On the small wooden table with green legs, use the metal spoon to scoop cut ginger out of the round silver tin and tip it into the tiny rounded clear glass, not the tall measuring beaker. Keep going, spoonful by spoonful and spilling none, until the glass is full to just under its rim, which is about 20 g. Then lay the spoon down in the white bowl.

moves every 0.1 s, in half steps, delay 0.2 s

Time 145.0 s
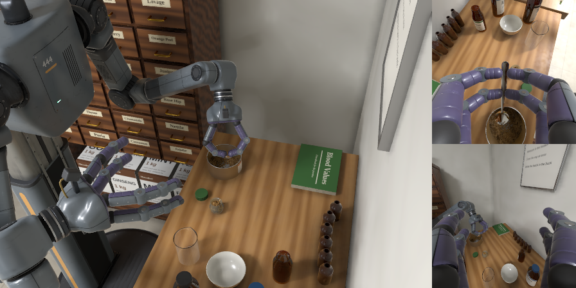C543 R455644390574507567567495426152t522413676i522587676m478587676r478413676e350712398 L493728483502577436400500497006t522513656i522488656m478489656r478511656e402719566

L500502502i501506497m501505497r501494496
Li501506497m501505497r501494496
Li501506497m501505497r501494496
Li501506497m501505497r501494496
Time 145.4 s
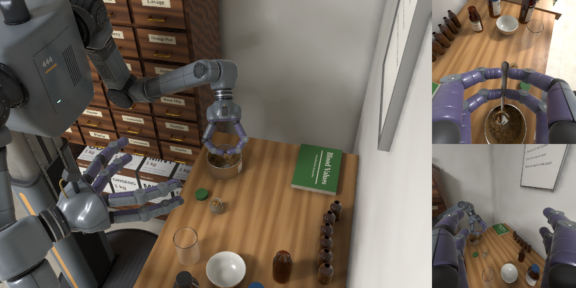C543 R455644390574507566567495426152t522413676i522587676m478587676r478413676e350712398 L492729485499575434400499499006t522513656i522488656m478489656r478511656e400718568

Li501506497m501505497r501494496
Li501506497m501505497r501494496
Li501506497m501505497r501494496
Li501506497m501505497r501494496
Li501506497m501505497r501494496
L500502502498500500500i501506497m501505497r501494496
L500506504494500501500i501506497m501505497r501494496
L501512508490500501500i501506497m501505497r501494496
L501518512486500501500i501506497m501505497r501494496
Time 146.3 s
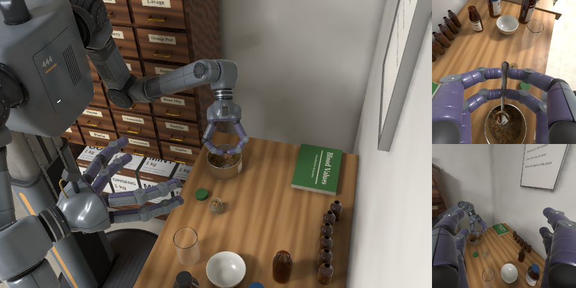C543 R455644390574507566567495426152t522413676i522587676m478587676r478413676e350712398 L492729485499575434400499499006t522513656i522488656m478489656r478511656e400718568

L502522516484500500500i501506497m501505497r501494496
L502526516484502500500i501506497m501505497r501494496
L501528512488502501500i501506497m501505497r501494496
L501526508494500501500i501506497m501505497r501494496
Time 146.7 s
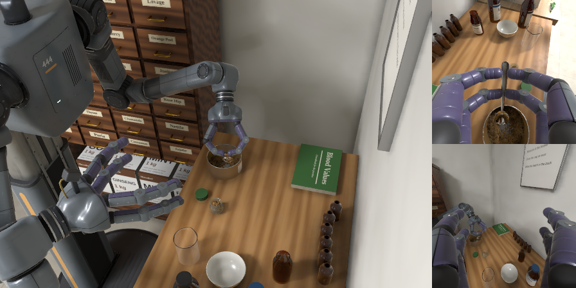C543 R455644390574507566567495426152t522413676i522587676m478587676r478413676e350712398 L493733487499568427400498500006t522513656i522488656m478489656r478511656e395719568

L499524506i501506497m501505497r501494496
L499522508498500500500i501506497m501505497r501494496
L499518510502500500500i501506497m501505497r501494496
L501514510510498499500i501506497m501505497r501494496
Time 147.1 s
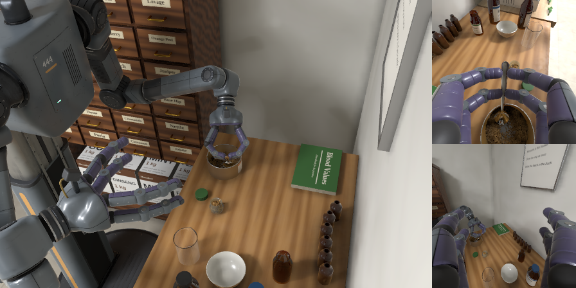C543 R456644390574507566567495426152t522413676i522587676m478587676r478413676e350712398 L493738489498564423400498500006t522513656i522488656m478489656r478511656e392719568

L501510510516500498500i501506497m501505497r501494496
L501512510520500500500i501506497m501505497r501494496
L499514510520500500500i501506497m501505497r501494496
L499514510520500500500i501506497m501505497r501494496
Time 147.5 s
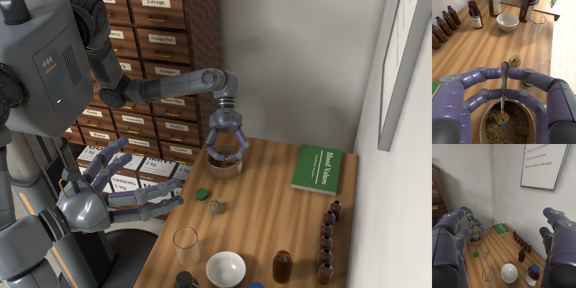C543 R455644390574507566567495426152t522413676i522587676m478587676r478413676e350712398 L493742491499568427400498500006t522513656i522488656m478489656r478511656e392718570

L499516510520500500500i501506497m501505497r501494496
L499516510520500500500i501506497m501505497r501494496
L499514510518500498500i501506497m501505497r501494496
L501512508514500497500i501506497m501505497r501494496
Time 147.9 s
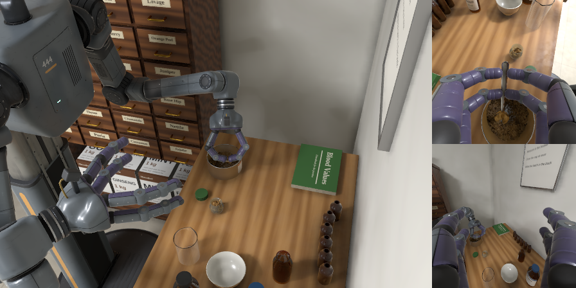C543 R455644390574507566567495426152t522413676i522587676m478587676r478413676e350712398 L493746494499579438400498500006t522513656i522488656m478489656r478511656e395718572

L501498508508498497500i501506497m501505497r501494496
L501480506500498498500i501506497m501505497r501494496
L499466510490498499500i501506497m501505497r501494496
L498462516480498500500i501506497m501505497r501494496
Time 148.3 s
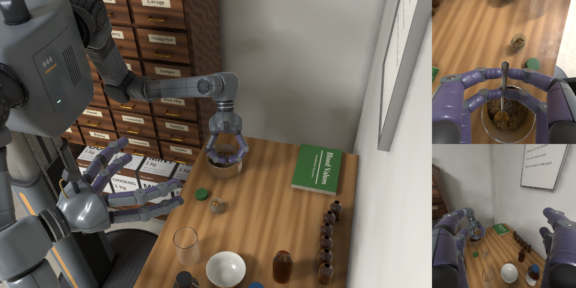C543 R455644390574507566567495426152t522413676i522587676m478587676r478413676e350712398 L493748496500584446400499499006t522513656i522488656m478489656r478511656e397717574

L498462520474500499500i501506497m501505497r501494496
L498462520472500499500i501506497m501505497r501494496
L500468516478500500500i501506497m501505497r501494496
L499476506488500501500i501506497m501505497r501494496
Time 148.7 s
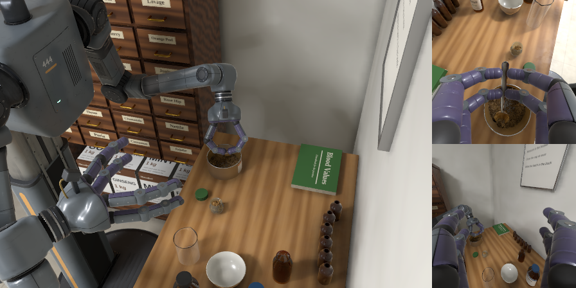C543 R455644390574507567567495426152t522413676i522587676m478587676r478413676e350712398 L493740499502577436400500498006t522513656i522488656m478489656r478511656e392717574

L498480498i501506497m501505497r501494496
L495484494i501506497m501505497r501494496
L495488490504500502500i501506497m501505497r501494496
L495490488508500501500i501506497m501505497r501494496
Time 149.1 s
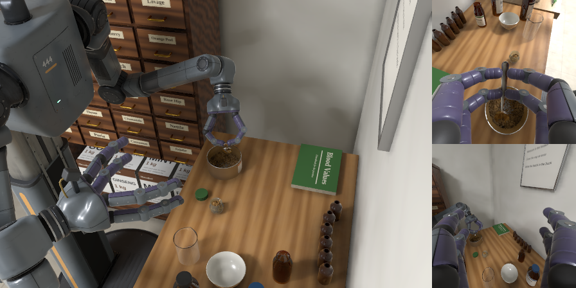C543 R455644390574507566567495426152t522413676i522587676m478587676r478413676e350712398 L492734500502569428400500498006t522513656i522488656m478489656r478511656e390717574

L496494482516500500500i501506497m501505497r501494496
L495502474524502500500i501506497m501505497r501494496
L495508470532502499500i501506497m501505497r501494496
L495512468536500500500i501506497m501505497r501494496
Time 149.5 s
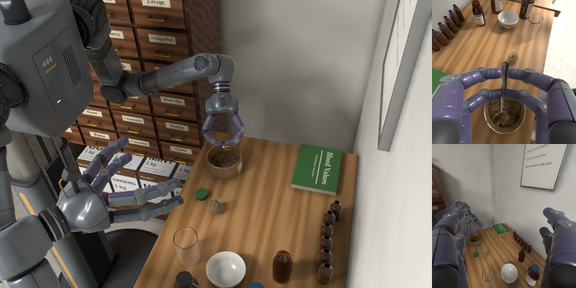C543 R455644390574507566567495426152t522413676i522587676m478587676r478413676e350712398 L491732498501573431400500497006t522513656i522488656m478489656r478511656e393717574

L493514469536500500500i501506497m501505497r501494496
L493516471538500500500i501506497m501505497r501494496
L498518466536498500500i501506497m501505497r501494496
L510516457530494501500i501506497m501505497r501494496
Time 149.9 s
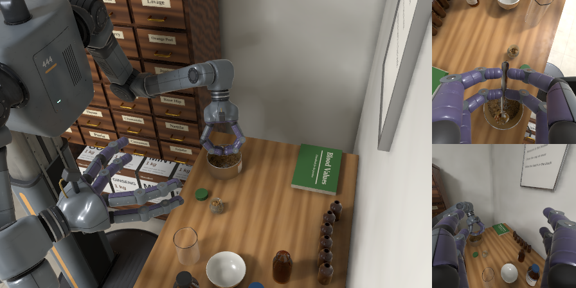C543 R455644390574507566567495426152t522413676i522587676m478587676r478413676e350712398 L490735491501589454400500498006t522513656i522488656m478489656r478511656e404716574

L532510442520486500500i501506497m501505497r501494496
L559504430510476499500i501506497m501505497r501494496
L570502420504470500500i501506497m501505497r501494496
L570502414504466500500i501506497m501505497r501494496
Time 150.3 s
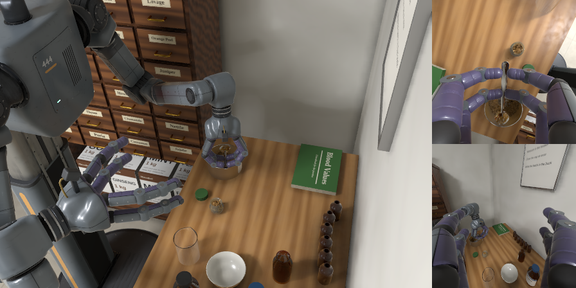C543 R455644390574507566567495426152t522413676i522587676m478587676r478413676e350712398 L493739483502597475400500493006t522513656i522488656m478489656r478511656e417715566

L560506415504464500500i501506497m501505497r501494496
L546508419504462498500i501506497m501505497r501494495
L530510424504462498500i501506497m501505497r501494495
L519512430504462500500i501506497m501505497r501494496
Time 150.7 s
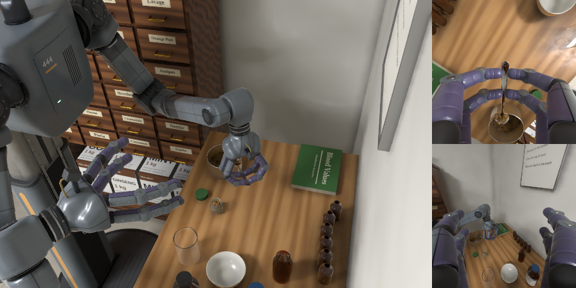C543 R456644390574507566567495426152t522413676i522587676m478587676r478413676e350712398 L508740465506598481405500468006t522513656i522488656m478489656r478511656e429713546

L509516435504462500500i501506497m501505497r501494496
L502520438504462500500i501506497m501505497r501494496
L490520447502466502500i501506497m501505497r501494496
L480518460502472502500i501506497m501505497r501494496
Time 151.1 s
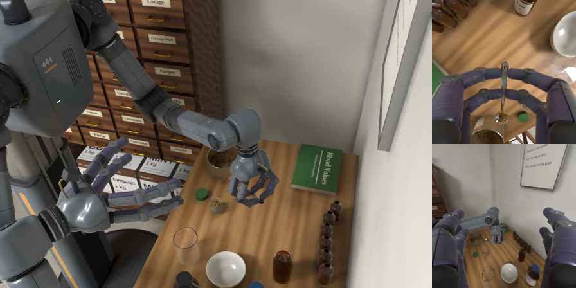C543 R455644390574507566567495426152t522413676i522587676m478587676r478413676e350712398 L513742451510599487416502446006t522513655i522488656m478489656r478511656e433709530

L477514474502478500500i501506497m501505497r501494496
L482510484500486500500i501506497m501505497r501494496
L491506491500494500500i501506497m501505497r501494496
L498502498i501506497m501505497r501494496
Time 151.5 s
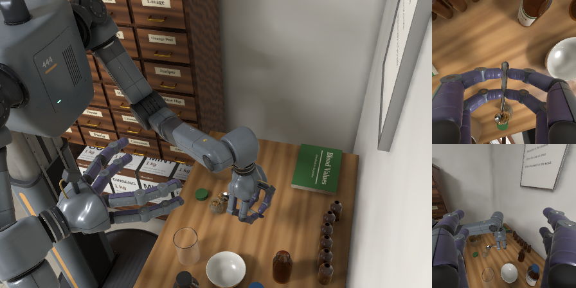C543 R455644390574507566567495426152t522413676i522587676m478587676r478413676e350712398 L510746440512599493433503426006t522513655i522488656m478489656r478511656e430707521

Li501506497m501505497r501494496
Li501506497m501505497r501494496
Li501506497m501505497r501494496
Li501506497m501505497r501494496
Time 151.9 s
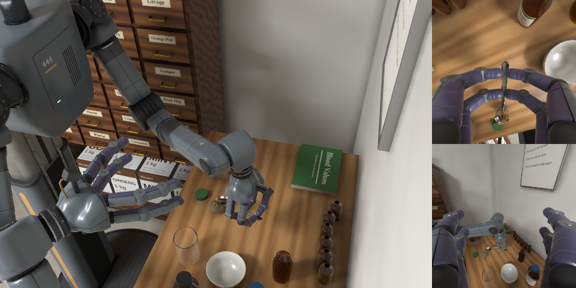C543 R455644390574507566567495426152t522413676i522587676m478587676r478413676e350712398 L509747439512599493435503424006t522513655i522488656m478489656r478511656e430707520

Li501506497m501505497r501494496
L500498502498500498500i501506497m501505497r501494496
L498496502495500494500i501506497m501505497r501494496
L494492505491500491500i501506497m501505497r501494496
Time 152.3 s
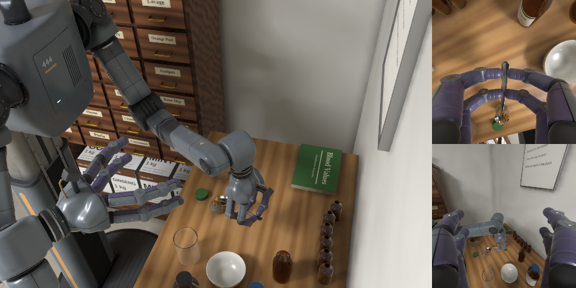C543 R455644390574507566567495426152t522413676i522587676m478587676r478413676e350712398 L509747439512599493435503424006t522513655i522488656m478489656r478511656e430707520

L491488507488500485500i501506497m501505497r501494496
L491484509484500480500i501506497m501505497r501494496
L487482511482498478500i501506497m501505497r501494496
L485478514479498476500i501506497m501505497r501494496e458526559
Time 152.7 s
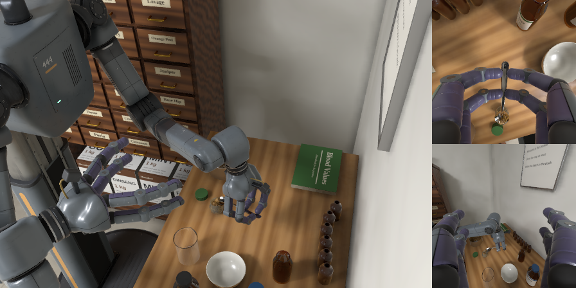C543 R456644390574507567567495426152t522413676i522587676m478587676r478413676e350712398 L508745440520597487435503424006t522513655i522488656m478489656r478511656e426711525

L483476514479500476500i501506497m501505497r501494496
L482476516479500476500i501506497m501505497r501494496
L482474518479500476500i501506497m501505497r501494496
L482474518480500478500i501506497m501505497r501494496
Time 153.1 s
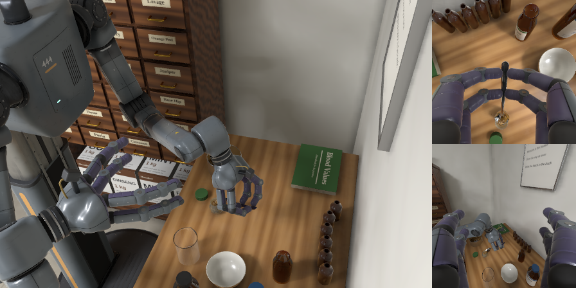C543 R455644390574507567567495426152t522413676i522587676m478587676r478413676e350712398 L506740442536589473436503423006t522513655i522488656m478489656r478511656e416717537

L482476518480500480500i501506497m501505497r501494496
L482480518482500480500i501506497m501505497r501494496
L482482516484500480500i501506497m501505497r501494496
L482484516484500482500i501506497m501505497r501494496
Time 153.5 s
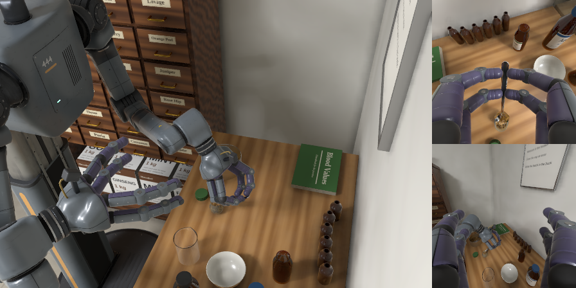C543 R455644390574507567567495426152t522413676i522587676m478587676r478413676e350712398 L503735445549578462437502423006t522513655i522488656m478489656r478511656e405720550

L480484518482500482500i501506497m501505497r501494496
L478486520482500480500i501506497m501505497r501494496e448494558
L478486522480500478500i501506497m501505497r501494496
L476488523480500478500i501506497m501505497r501494496
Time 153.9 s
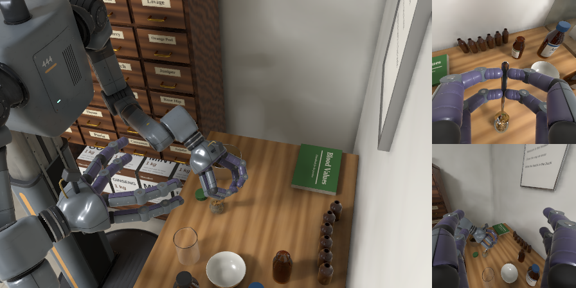C543 R455644390574507567567495426152t522413676i522587676m478587676r478413676e350712398 L498730449561563451437501423006t522513655i522488656m478489656r478511656e394720560

L476490523482500478500i501506497m501505497r501494496
L476492521482500480500i501506497m501505497r501494496
L480496518484500484500i501506497m501505497r501494496
L489498511491500489500i501506497m501505497r501494496
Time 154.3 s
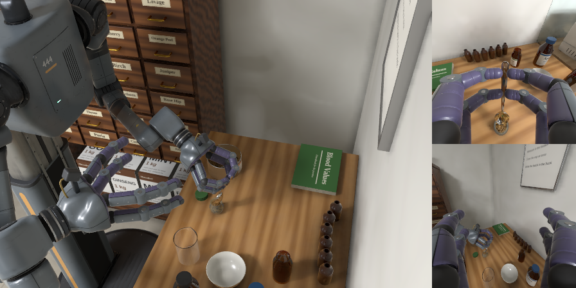C543 R455644390574507567567495426152t522413676i522587676m478587676r478413676e350712398 L493726454569545443437500423006t522513655i522488656m478489656r478511656e380717571

Li501506497m501505497r501494496
Li501506497m501505498r501494497
L502502498500500502500i501506497m501505498r501494497
L509502493507500507500i501506497m501505497r501494496
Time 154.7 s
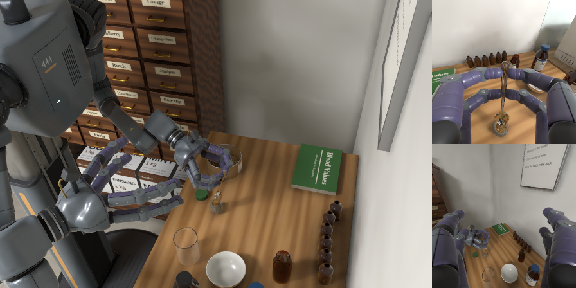C543 R455644390574507567567495426152t522413676i522587676m478587676r478413676e350712398 L491725456572534440436499423006t522513655i522488656m478489656r478511656e371715573

L519504486514500515500i501506497m501505497r501494496
L526506479518500520500i501506497m501505497r501494496
L529508473523500524500i501506497m501505497r501494496e591518464
L529508473525500528500i501506497m501505497r501494496e593516450
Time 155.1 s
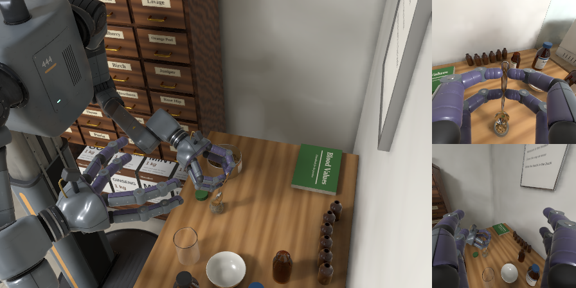C543 R455644390574507566567495426152t522413676i522587676m478587676r478413676e350712398 L493726454570541442437499423006t522513655i522488656m478489656r478511656e377717572

L525508473525500528500i501506497m501505497r501494496e586510437
L524508475525500528500i501506497m501505497r501494496e577506432
L522508480525500528500i501506497m501505497r501494496
L522508480525500528500i501506497m501505497r501494496
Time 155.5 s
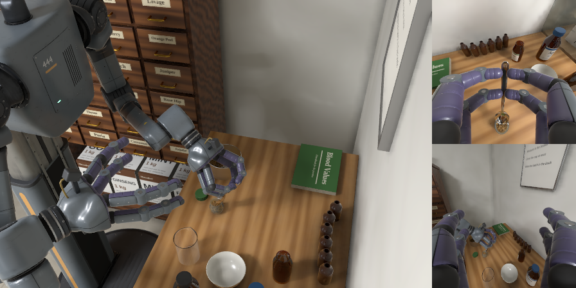C543 R456644390574507566567495426152t522413676i522587676m478587676r478413676e350712398 L499729449561563451437501422006t522513655i522488656m478489656r478511656e396720562

L522508480525500528500i501506497m501505497r501494496
L523500488523498528500i501506497m501505497r501494496
L521488504521496524500i501506497m501505497r501494496
L514476543514492517500i501506497m501505497r501494496
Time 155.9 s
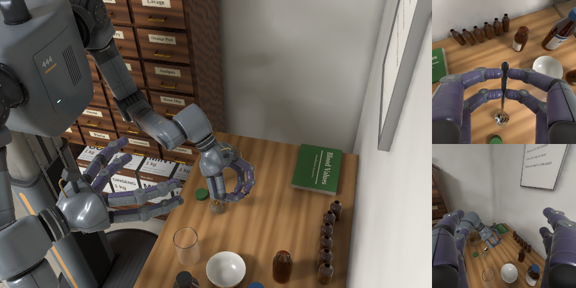C543 R455644390574507566567495426152t522413676i522587676m478587676r478413676e350712398 L503732445546581465436503423006t522513655i522488656m478489656r478511656e411719545

L510470581507486509500i501506497m501505497r501494496e510498515
L511472601502482504500i501506497m501505497r501494496e494504537
L513478603500480500500i501506497m501505497r501494496e484508544
L517490603498480496500i501506497m501505497r501494496e475508549
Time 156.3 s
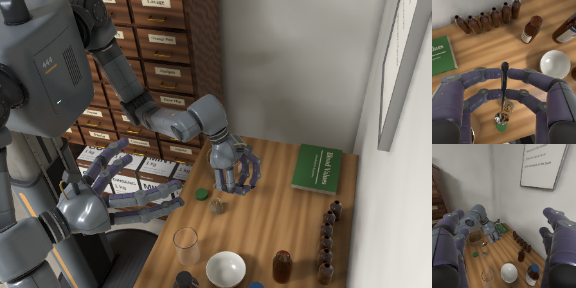C543 R456644390574507566567495426152t522413676i522587676m478587676r478413676e350712398 L506728453537590477441503419006t522513655i522488656m478489656r478511656e418717540

L520498600495480492500i501506497m501505497r501494496e465508554
L520508600493480489500i501506497m501505497r501494496e452508561
L518514599492480485500i501506497m501505497r501494496e441506566
L515518591492482481500i501506497m501505497r501494496e434502563
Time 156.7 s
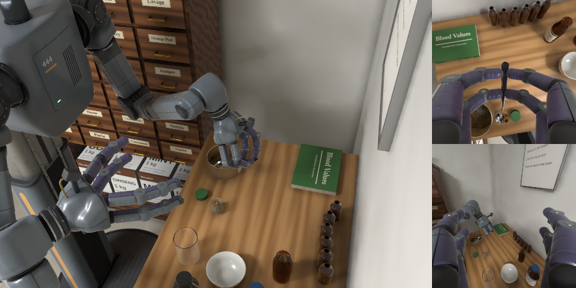C543 R455644390574507567567495426152t522413676i522587676m478587676r478413676e350712398 L510725476542589480454502411006t522513655i522488656m478489656r478511656e412719551

L514522577492484481500i501506497m501505497r501494496e435498555
L510518553495488486500i501506497m501505497r501494496
L505512530497492490500i501506497m501505497r501494496
L501506512i501506497m501505497r501494496
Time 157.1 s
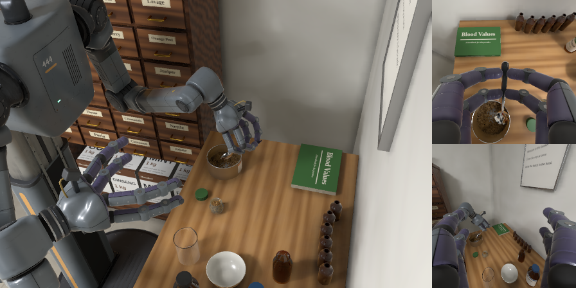C543 R455644390574507567567495426152t522413676i522587676m478587676r478413676e350712398 L514729496555581481466501406006t522513655i522488656m478489656r478511656e398719564

Li501506497m501505497r501494496
Li501506497m501505497r501494496
L500500500i501506497m501505497r501494496
Li501506497m501505497r501494496
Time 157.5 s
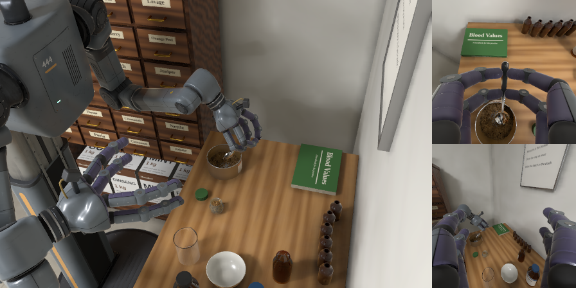C543 R455644390574507567567495426152t522413676i522587676m478587676r478413676e350712398 L515730500559578481469500405006t522513655i522488656m478489656r478511656e393719567

Li501506497m501505497r501494496
L500500500500500498500t500498499i501506497m501505497r501494496
L498504500500500496500i501506497m501505497r501494496
L494510501497502492500i501506497m501505497r501494496
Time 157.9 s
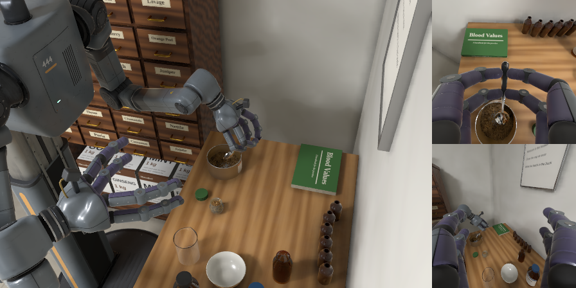C543 R455644390574507566567495426152t522413676i522587676m478587676r478413676e350712398 L515730500559578482469501405006t522513655i522488656m478489656r478511656e393719567

L488518503493502489500i501506497m501505497r501494496
L486522505492502485500i501506497m501505497r501494496
L484524504494502484500i501506497m501505497r501494496
L486526503495502488500i501506497m501505497r501494496
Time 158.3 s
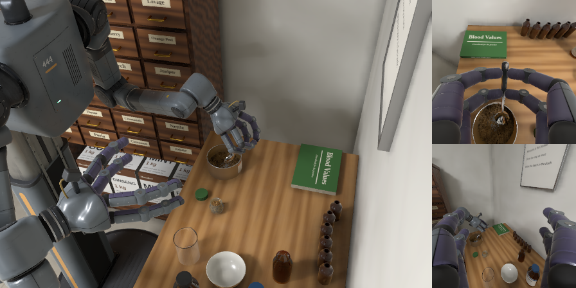C543 R456644390574507567567495426152t522413676i522587676m478587676r478413676e350712398 L514733500564573478469500405006t522514655i522488656m478489656r478511656e388718570

L492526503i501506497m501505497r501494496
L494524503498500496500i501506497m501505497r501494496e483494512
L494524501i501506497m501505497r501494496
L490520503500500500500i501506497m501505497r501494496
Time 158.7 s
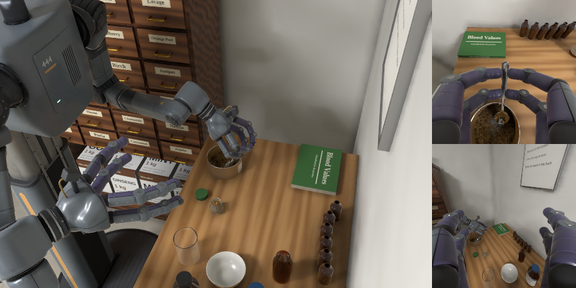C543 R455644390574507567567495426152t522413676i522587676m478587676r478413676e350712398 L512738500569568476467499405006t522514655i522488656m478489656r478511656e379716573

L486514503503500508500i501506497m501505497r501494496
L484512504505500514500i501506497m501505497r501494496
L486512501508500517500i501506497m501505497r501494496
L488516501508500521500i501506497m501505497r501494496
